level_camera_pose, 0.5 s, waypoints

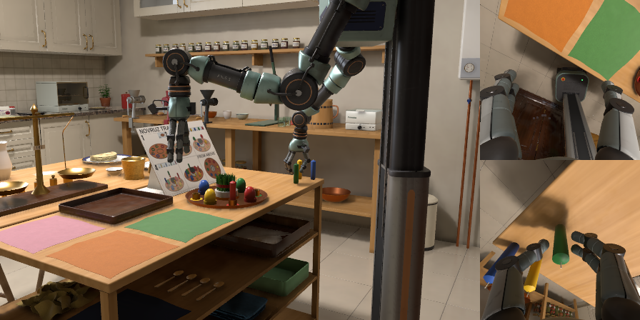R 248 405 1993, -6 99 14, -92 0 -39, 34, tips 0 -26 145, 12 25 146, -12 25 147. L -158 198 1219, 0 100 0, 9 0 100, 126, tips 0 75 145, 12 -74 147, -12 -74 147. Base. Camera 1226, 0 18 98, 100 0 0
R562601748494599514408500461034t500500500i500500500m500500500 L461550555500600500509500600126t500500500i500500500m500500500 B500500500

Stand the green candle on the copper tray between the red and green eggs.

R562601748494599514408500461016t500509500i500491500m500491500
